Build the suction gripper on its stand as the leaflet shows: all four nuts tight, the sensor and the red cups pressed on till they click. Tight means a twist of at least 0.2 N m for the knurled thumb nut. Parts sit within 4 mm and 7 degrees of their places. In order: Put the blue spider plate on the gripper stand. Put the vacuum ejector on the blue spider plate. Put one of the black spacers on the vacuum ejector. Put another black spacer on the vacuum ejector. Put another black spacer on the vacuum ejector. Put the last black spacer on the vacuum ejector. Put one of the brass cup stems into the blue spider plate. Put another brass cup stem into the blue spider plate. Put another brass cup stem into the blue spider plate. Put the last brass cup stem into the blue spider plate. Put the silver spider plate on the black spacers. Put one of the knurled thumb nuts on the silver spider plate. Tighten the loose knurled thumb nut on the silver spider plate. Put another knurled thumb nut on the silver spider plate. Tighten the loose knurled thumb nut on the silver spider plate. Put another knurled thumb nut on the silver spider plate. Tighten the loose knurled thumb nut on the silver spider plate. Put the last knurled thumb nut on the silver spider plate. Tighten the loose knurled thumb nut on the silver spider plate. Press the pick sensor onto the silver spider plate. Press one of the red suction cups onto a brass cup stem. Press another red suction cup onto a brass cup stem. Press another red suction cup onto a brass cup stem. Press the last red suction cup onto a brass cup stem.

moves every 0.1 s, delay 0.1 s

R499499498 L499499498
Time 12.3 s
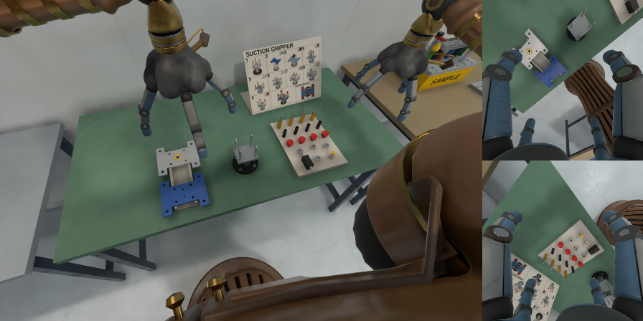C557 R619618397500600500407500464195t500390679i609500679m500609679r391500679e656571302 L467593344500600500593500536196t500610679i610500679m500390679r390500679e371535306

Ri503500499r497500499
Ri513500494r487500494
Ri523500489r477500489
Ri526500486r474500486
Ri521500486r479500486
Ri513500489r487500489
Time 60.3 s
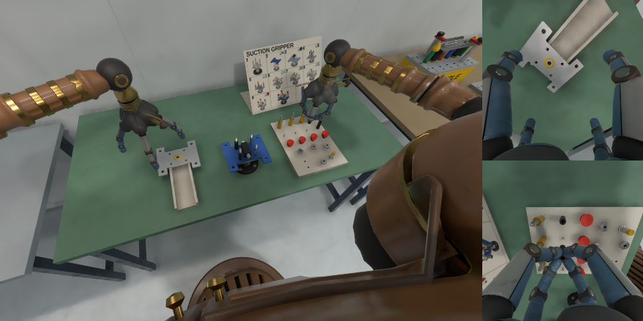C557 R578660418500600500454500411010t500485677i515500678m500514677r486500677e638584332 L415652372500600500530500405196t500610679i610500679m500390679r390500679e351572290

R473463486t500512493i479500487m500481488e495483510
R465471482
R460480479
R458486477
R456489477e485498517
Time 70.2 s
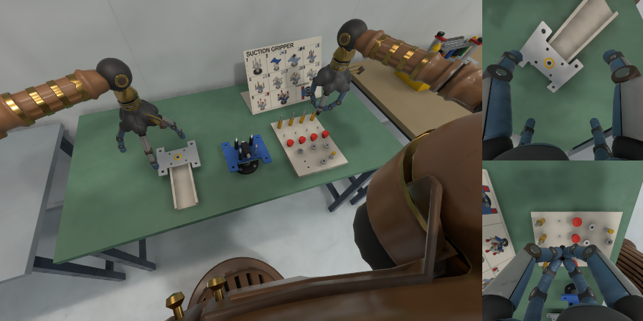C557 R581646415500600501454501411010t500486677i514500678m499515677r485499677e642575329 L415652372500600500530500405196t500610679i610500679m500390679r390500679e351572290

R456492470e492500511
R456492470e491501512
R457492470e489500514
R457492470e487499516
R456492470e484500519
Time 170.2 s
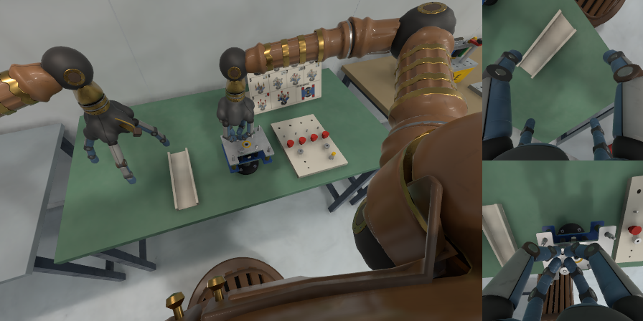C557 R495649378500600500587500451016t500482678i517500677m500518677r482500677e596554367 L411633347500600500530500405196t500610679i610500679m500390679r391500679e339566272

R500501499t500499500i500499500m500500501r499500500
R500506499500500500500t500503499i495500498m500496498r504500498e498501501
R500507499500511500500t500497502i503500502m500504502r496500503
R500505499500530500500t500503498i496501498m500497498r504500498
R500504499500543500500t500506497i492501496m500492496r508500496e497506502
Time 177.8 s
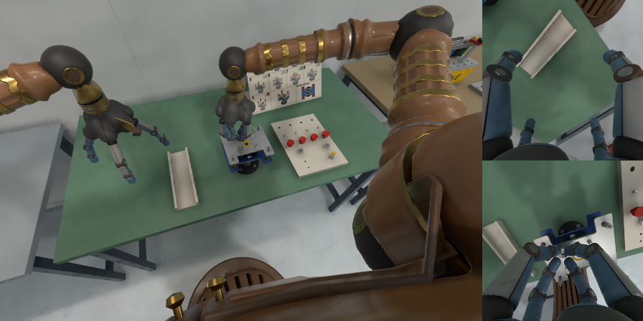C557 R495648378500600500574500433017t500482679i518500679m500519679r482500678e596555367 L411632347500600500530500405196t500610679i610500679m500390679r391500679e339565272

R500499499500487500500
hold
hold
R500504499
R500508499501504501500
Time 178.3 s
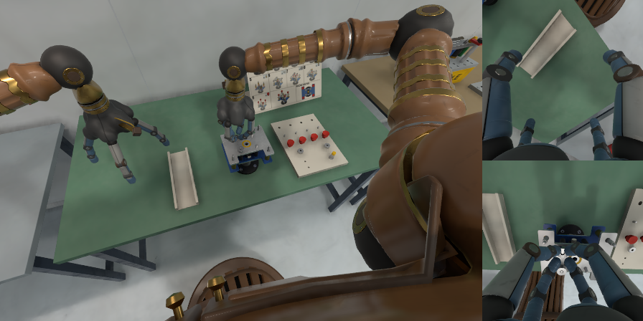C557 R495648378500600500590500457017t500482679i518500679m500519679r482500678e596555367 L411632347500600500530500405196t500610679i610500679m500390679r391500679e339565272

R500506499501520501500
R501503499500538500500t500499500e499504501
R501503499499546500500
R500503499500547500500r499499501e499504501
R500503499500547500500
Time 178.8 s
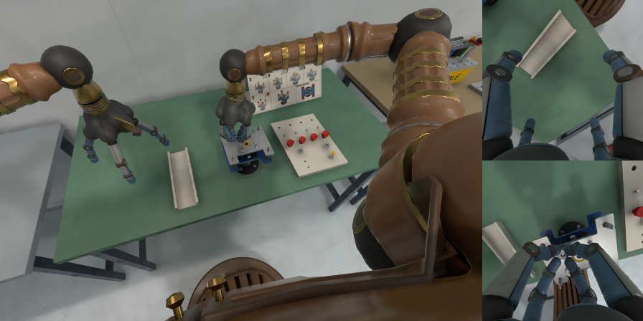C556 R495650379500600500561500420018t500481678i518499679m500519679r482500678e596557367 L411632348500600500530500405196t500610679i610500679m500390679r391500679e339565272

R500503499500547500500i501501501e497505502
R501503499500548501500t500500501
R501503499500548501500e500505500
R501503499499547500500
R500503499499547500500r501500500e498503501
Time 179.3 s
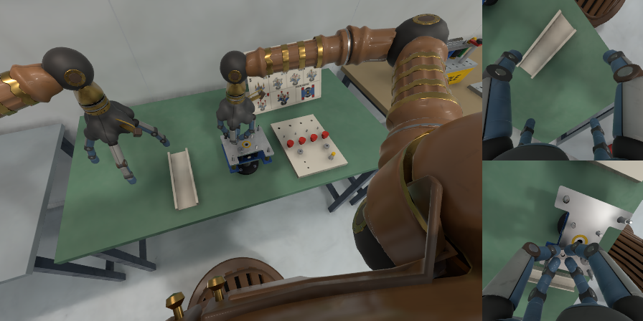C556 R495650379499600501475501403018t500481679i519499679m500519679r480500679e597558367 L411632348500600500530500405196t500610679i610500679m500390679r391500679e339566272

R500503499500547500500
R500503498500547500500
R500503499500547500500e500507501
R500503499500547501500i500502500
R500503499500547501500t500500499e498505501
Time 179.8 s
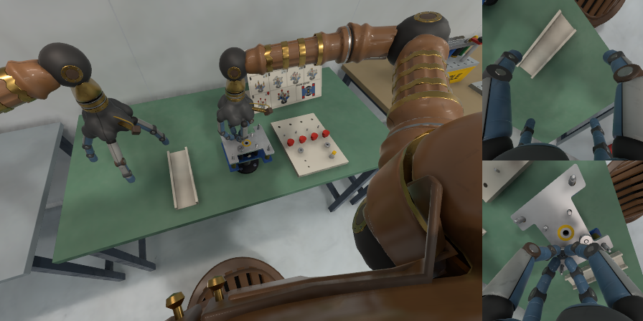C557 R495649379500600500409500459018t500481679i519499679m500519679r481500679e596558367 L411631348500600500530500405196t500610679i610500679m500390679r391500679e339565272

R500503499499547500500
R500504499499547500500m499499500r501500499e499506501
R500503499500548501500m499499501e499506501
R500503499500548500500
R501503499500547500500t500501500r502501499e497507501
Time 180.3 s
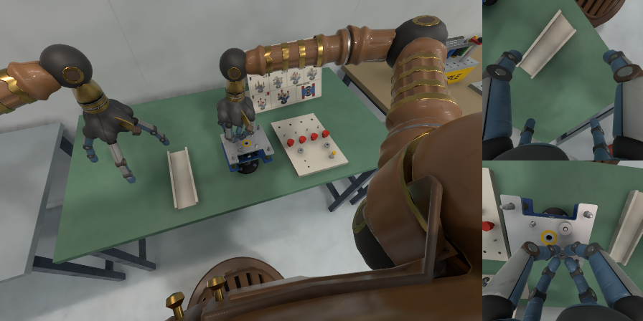C557 R495650379500600500411500546019t500480679i519500679m500519679r480500679e597561367 L411632348500600500530500405196t500610679i610500679m500390679r391500679e339566272

R501503498500547500500
R500502498500547500500m499499499e498506501
R500502499500547501500t500501500
R500503499500547501500r503499499e500506501
R501502499500547500500t500502500
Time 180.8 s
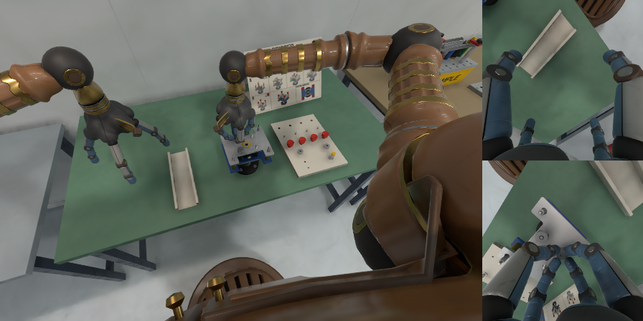C557 R495651379500600500480500598019t500480679i519501679m500519680r480501679e597564367 L411633348500600500530500405196t500610679i610500679m500390679r391500679e339566272

R500502499500547500500m500498499e498506501
R500502499500548501500i499500500r503498499
R500502499500548501500e500507500
R500503499500547500500m499497498
R500502499500543500500t500502499e498504501
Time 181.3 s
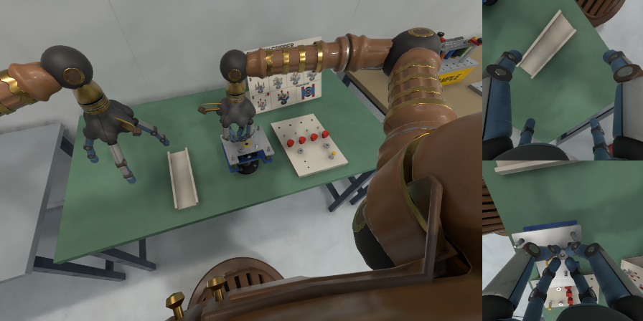C557 R495650379500600500565500576019t500481679i520501679m500520680r481501679e598565366 L411632348500600500530500405196t500610679i610500679m500390679r391500679e339565272

R500498499500527500500i498499500r503497499
R501495499500507500500m499496498r504497499 L500499499
R501495499500482500500i498499499m500497499
R500497499500462500500t500499500m501500500r501500500
R500499498500455500500i501500499m501502501r498501500e497497502
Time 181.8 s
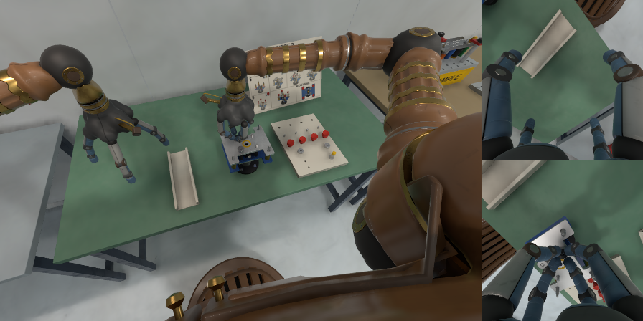C557 R495649379500600500584500555014t500483679i518500679m499517678r484498678e598565366 L411632347500600500530500405196t500610679i610500679m500390679r391500679e339565272

R500499499501454500500i501500500
R500499499501453500500r498501501e498496501
R501499499500453500500
R501499499500454500500e497496501
R500500499500454500500
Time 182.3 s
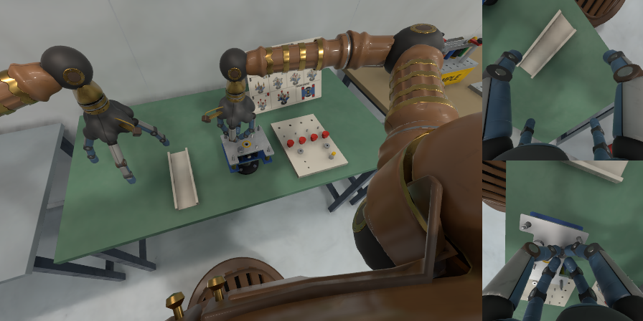C557 R495649379500600500510500600017t500481679i519500679m500518678r482499679e598563366 L411632347500600500530500405196t500610679i610500679m500390679r391500679e339566272

R500499499500454500500
R500499499500454499500e496499502
R500499499501454499500
R500500499501453500500e497497501
R501500499500453500500
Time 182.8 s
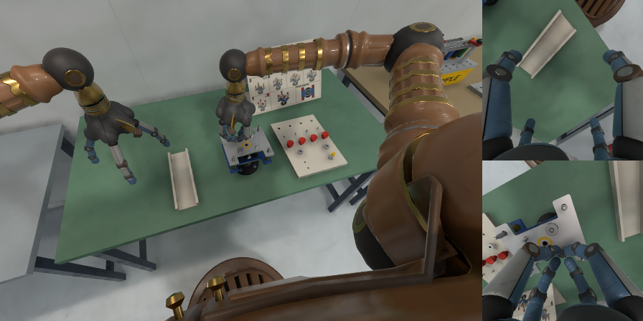C557 R495650379500600500429500570017t500481679i519500679m500518678r481500679e597563366 L411633347500600500530500405196t500610679i610500679m500390679r391500679e339566272

R501499499500454500500e497498501
R500498499500454500500
R500500499500454500500
R501500499501454500500e496500501
R501499499501454500500
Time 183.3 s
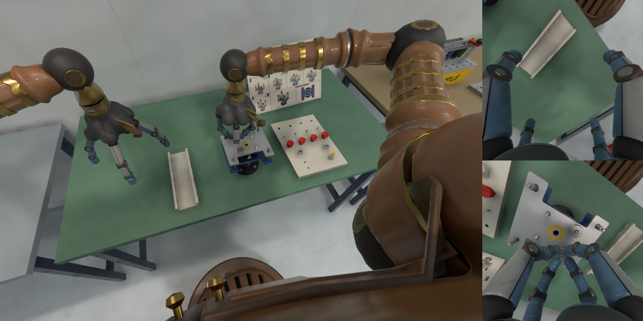C557 R495650379499600500401499488017t500481679i519500679m500518678r481500679e597562366 L411633347500600500530500405196t500610679i610500679m500390679r391500679e339566272

R500499499500454499500e495498502
R500499499500454499500
R500499499501453500500e497499501
R500500498501453500500
R501499498500454500500e497499501
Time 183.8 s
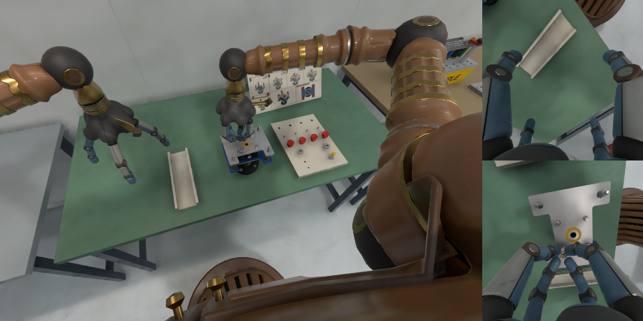C557 R495649379500600500448500415017t500481679i519500679m500518678r481500679e597559367 L411632347500600500530500405196t500610679i610500679m500390679r391500679e339566272

R500499499500454500500
R500499499500454500500e497498501
R500500499500454500500
R500499499500454500500
R501499499500454500500e498499501
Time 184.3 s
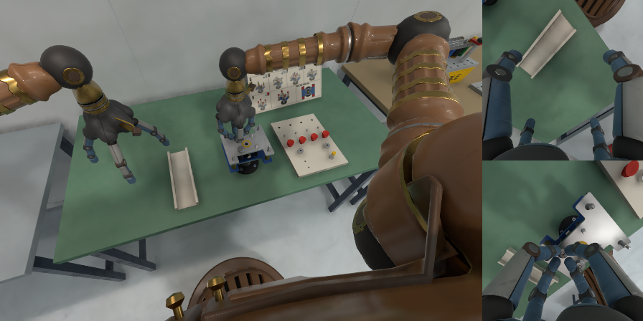C557 R495649378500600500534500406017t500481679i519500679m500518678r481500679e597558367 L411632347500600500530500405196t500610679i610500679m500390679r391500679e339565272

R501499499501453500500
R500500499501457500500
R500504499500474500500
R500507499500494500500e498502501
R500505499500519500500e499502501
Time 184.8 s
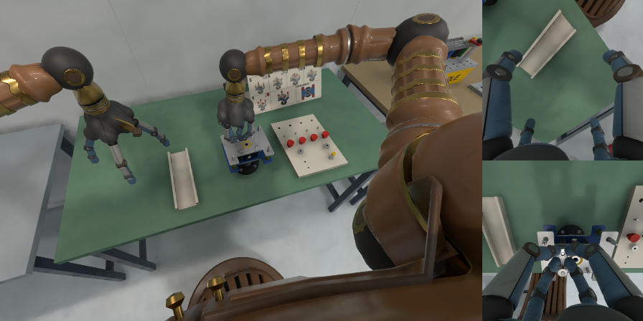C557 R495650379500600500590500456017t500481679i519500679m500518678r481500679e596559367 L411632347500600500530500405196t500610679i610500679m500390679r391500679e339566272

R501503499500539500500e499506501
R501504499500546501500
R501503499500547501500m499501501e500506500
R501503499499548500500
R500503499499548500500r499500499e496504502
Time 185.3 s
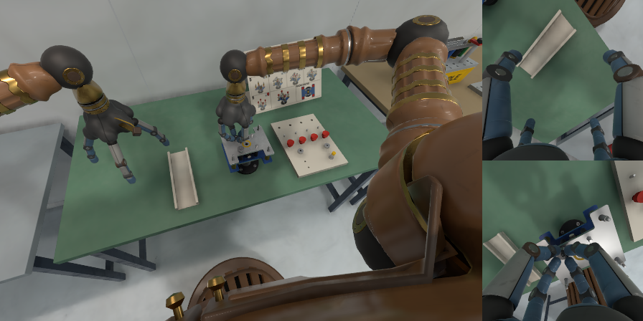C556 R495649379499600501546501411017t500481679i519499679m501518678r481500679e597559367 L411631348500600500530500405196t500610679i610500679m500390679r391500679e339565272

R500503499500548500500m498501501
R500504499500548500500
R500503498500548500500i500502500e498507501
R500503499500547500500i500502501r500500501
R500503499500547501500r501500501e500506500
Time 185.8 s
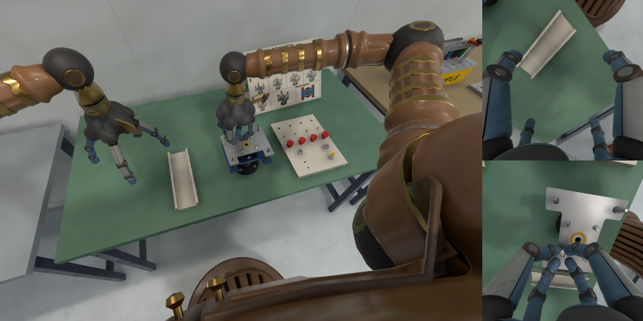C556 R495651379500600500458500409019t500481679i519499678m500519679r480500678e597561367 L411632348500600500530500405196t500610679i610500679m500390679r391500679e339566272

R500503499500548501500
R500503499500548500500i500503500m499499500e499507501
R500503499499548500500e499505501
R500503499499547500500
R500503499500547500500e499507501
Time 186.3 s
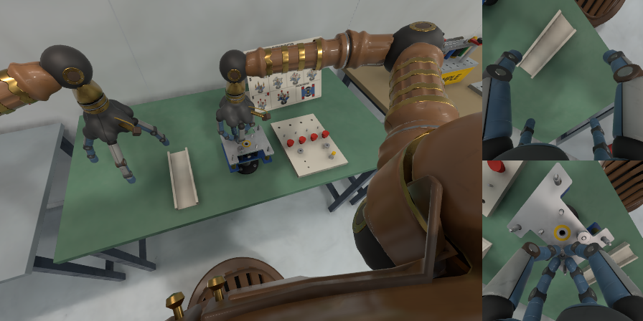C557 R495650379500600500403500476019t500481679i519499679m500520679r481500679e597563367 L411632348500600500530500405196t500610679i610500679m500390679r391500679e339565272

R500503499500548501500r502500499
R500502499500548501500e500507500
R500502499500548500500t500501500m499498499
R500503499500547500500i499502500e498505501
R500502499500547500500
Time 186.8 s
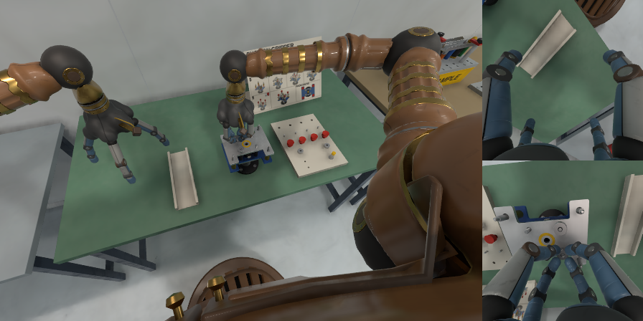C557 R495650379500600500421500561019t500481679i520500679m500519679r481500679e597565367 L411632348500600500530500405196t500610679i610500679m500390679r391500679e339565272

R500502499500548500500i498502499
R500503499500548501500i498501499e499509500
R500502499500548501500i498501499
R500502499500547500500i498500499e500508500
R500503499500547500500t500502499e497507501
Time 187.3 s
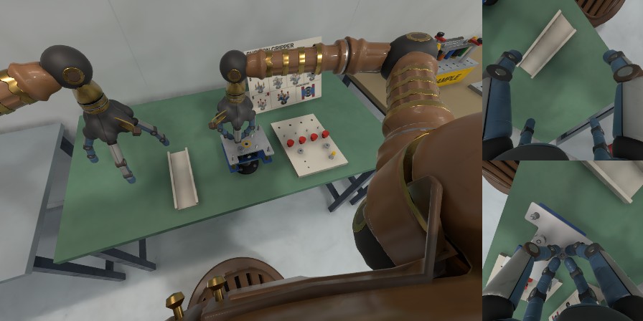C557 R495650379500600500498500600019t500481679i520501679m499519679r480500679e598568366 L411632348500600500530500405196t500610679i610500679m500390679r391500679e339565272

R500503499500548500500i497500499r503500498
R500502499500548501500m500497499e499508500
R500502499500548501500r503499499
R501502499500544500500
R501502499500527500500i497499499r504499499
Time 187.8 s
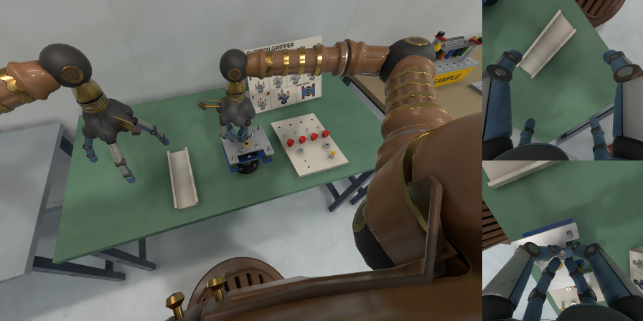C557 R495650379500600500577500564019t500481679i519501679m500520679r480500679e598570366 L411631348500600500530500405196t500610679i610500679m500390679r391500679e339565272

R500502499500510500500
hold
hold
R500498499i496499498e498497501
R500495499500497500500e499494501
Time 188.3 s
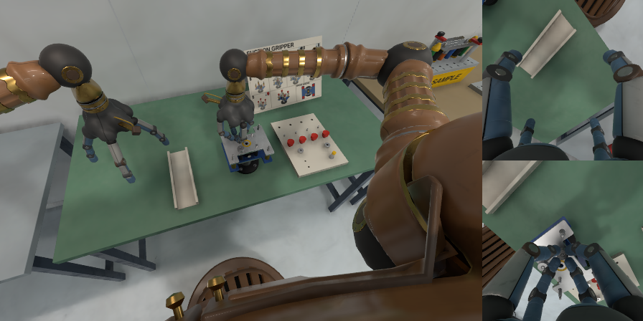C557 R495650379500600500590500544019t500481679i519500680m500519679r481500679e598572366 L411631348500600500530500405196t500610679i610500679m500390679r391500679e339565272

R500495499500481500500m500497498r504500498e499495501
R500497498500463500500t500499500i501500500m501500500r501500499e499497501
R500498498501455500500i502500501m500502501r498500501
R500499499501454500500e499495501
R501500499500454500500i502500501
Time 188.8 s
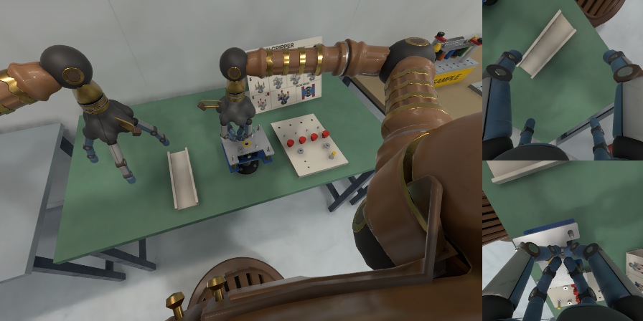C557 R495649378500600500560500580016t500481678i517500678m500517678r484500678e598570366 L411632347500600500530500405196t500610679i610500679m500390679r391500679e339565272

R501500499500453499500m500501500e496494502
R500500499500453500500
R499499499500454500500e498497501
R500499499500454500500
R501499499500454500500e497495502
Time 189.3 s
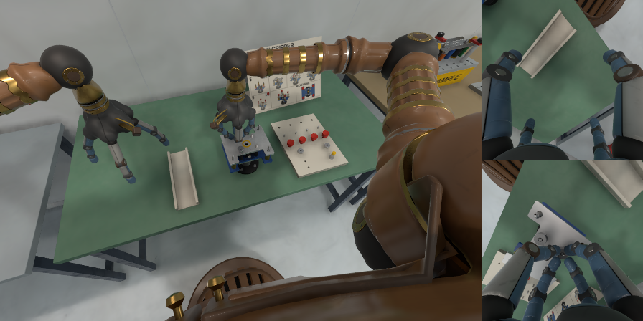C557 R495650378500600500475500597018t500481679i519500679m500519679r482500679e598568366 L411633347500600500530500405196t500610679i610500679m500390679r391500679e339566272

R501500499500454500500
R500498500501453500500e497497501
R500498499501454500500
R500500498500454499500e496497503
R500500498500454499500
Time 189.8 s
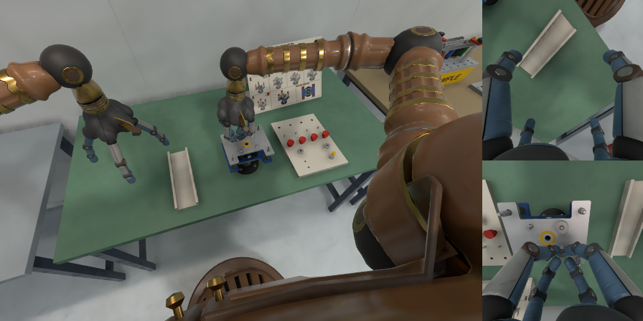C557 R495649379499600500409499540018t500481679i519500679m500519679r482500679e598565366 L411632347500600500530500405196t500610679i610500679m500390679r391500679e339565272

R500499499500454500500e498496501
R501499499500453500500
R501499500501453500500
R500500499501454500500e498498501
R500499499500454500500
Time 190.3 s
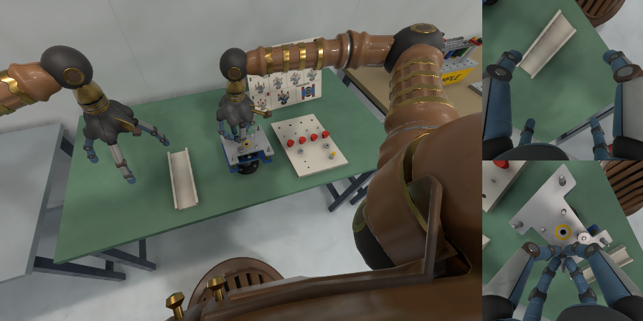C557 R495649379500600500412500453018t500481679i519500679m500519679r482500679e598563366 L411632347500600500530500405196t500610679i610500679m500390679r391500679e339565272

R500499499500454500500e498496501
R500499499501454500500
R500499499501454500500
R501500499500454500500e497499501
R501500499500454500500
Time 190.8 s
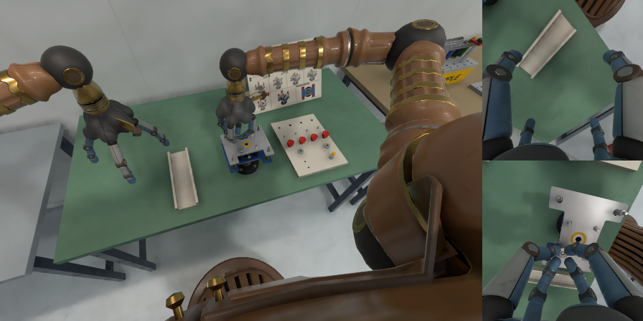C557 R495649379500600500481500402018t500481679i519500679m500519679r482500679e597562366 L411632347500600500530500405196t500610679i610500679m500390679r391500679e339565272

R501499499501453500500
R501499499501453500500e497498501
R500499499500454500500
R500499499500454500500
R500500499501457500500e497499501
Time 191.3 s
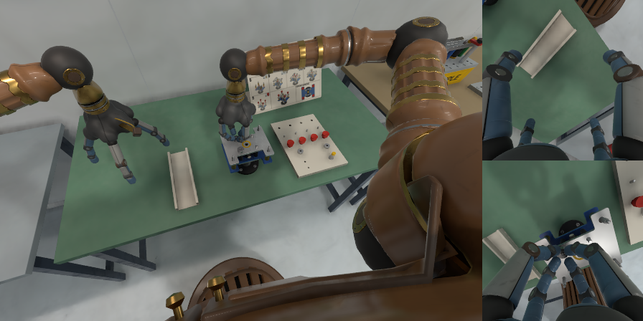C557 R495650379500600500565500424018t500481679i519500679m500519679r482500679e597560366 L411632347500600500530500405196t500610679i610500679m500390679r391500679e339566272

R501504499501474500500
R500508498500495500500
R500506499500519500500r499501500
R500504499500538500500e499507501
R500504499500547500500i499501500r498500501e499507501
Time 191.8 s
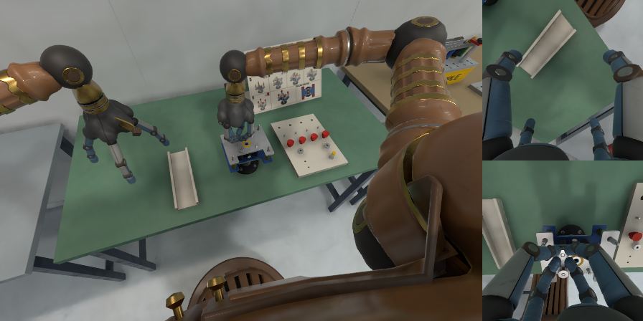C556 R495650379500600501584500446018t500481678i519499679m501519679r483500678e597560367 L411632348500600500530500405196t500610679i610500679m500390679r391500679e339565272

R501504499499549500500t500500501r497500502e498507501
R501504499499548500500i499502500e498505501
R501504499500548500500e498506501
R500504499500548500500m498500501e498508501
R500504499500548500500r497500502e499508501
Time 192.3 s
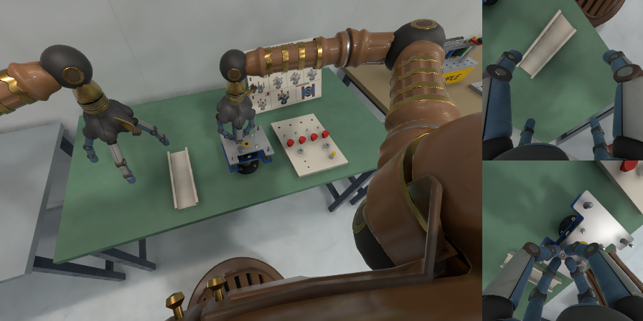C557 R495650379500600500511500401018t500481679i519499679m501519679r482500678e597562367 L411632348500600500530500405196t500610679i610500679m500390679r391500679e339565272

R500504498500548500500i499502500e499508501
R500504498500548500500e498507501
R500504499500548500500e498509501
R500504499500548501500t500501499r501499499e499510500
R500504499500548501500i500503499e500509500
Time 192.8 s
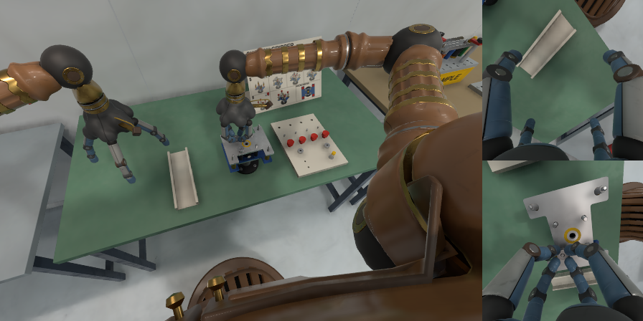C556 R495650379500600501428500430018t500481679i519499679m500519679r479500680e597564367 L411631348500600500530500405196t500610679i610500679m500390679r391500679e339565272

R500504499500548500500t500501499e498507501
R500503499499548500500r502500499e497508501
R500503499499548500500i499502500
R500503499500548500500r503500499
R500503499500548500500i498501500e500510500
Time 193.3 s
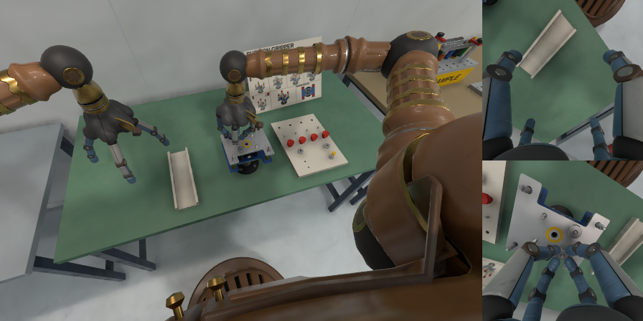C557 R495651379500600500401500513019t500481679i520501679m500519679r479500680e598567366 L411632348500600500530500405196t500610679i610500679m500390679r391500679e339565272

R500503499500549501500i498500500m499499499r503500498
R500503499500549500500e500509500
R500503499500548500500t500502500m499498499r503500498
R500503499500548500500i498499499r504500498e499508500
R500502499500548500500
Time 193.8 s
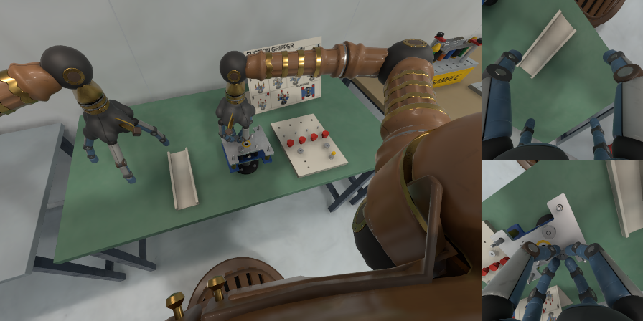C556 R495651379500600500450500587020t500481679i519501679m500520679r480500679e598572366 L411632348500600500530500405196t500610679i610500679m500390679r391500679e339565272

R500503499500548500500t500502499i497499499m499497499e499510500
R500503499500547501500t500501499i498499499m499498499
R500499499500533500500t500495499i505499500m499504499r498500499e500505500
R501494499500514500500t500494499i506499499m499505498r497499498
R500493499500490500500t500494499i506500499m499505499r496499499
